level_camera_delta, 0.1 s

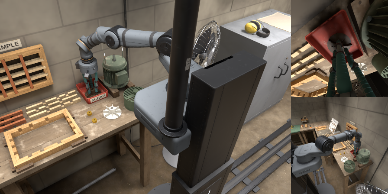R -309 876 1130, 0 100 1, 69 0 73, 33. Base. Camera 915, 1 64 77, 100 -1 0

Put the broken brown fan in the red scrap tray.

R500500500500500500512
